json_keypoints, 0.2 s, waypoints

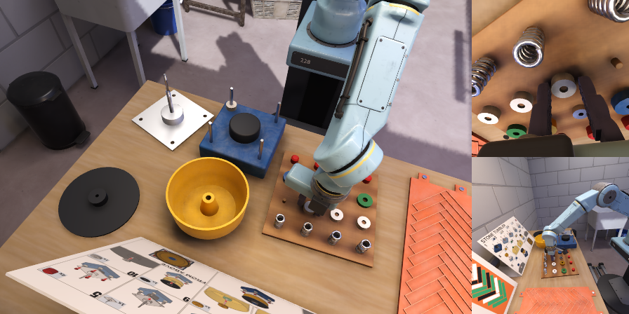R 683 102 27, 0 0 -100, -20 -98 0, 29. Base. Camera 1013 39 605, -54 -20 -82, -38 93 3
{"arm": {"points": [682.9, 102.1, 146.6, 687.6, 126.5, 26.6, 677.5, 78.1, 26.6]}, "base": [0.0, 0.0, 0.000]}

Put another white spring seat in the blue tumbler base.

{"arm": {"points": [681.8, 101.1, 142.6, 686.6, 125.5, 22.6, 676.5, 77.1, 22.6]}}
